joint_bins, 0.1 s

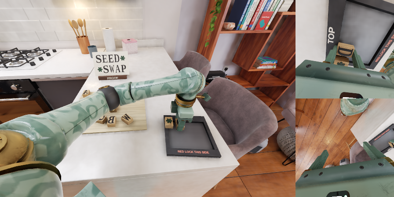R joints 125 56 -78 125 -110 138 -157, 341 -231 254, 0 0 -100, 0 100 0, 110. L joints 76 26 -64 97 122 -137 -123, 498 116 29, 0 0 -100, -85 -52 0, 45. Torso joints 297. Base. Head 34 39. Camera 153 47 433, 64 43 -63, 56 -83 0

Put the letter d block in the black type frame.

128 128 128 128 128 128 128 255 128 128 128 128 128 128 128 138 128 128 128 128 128 128
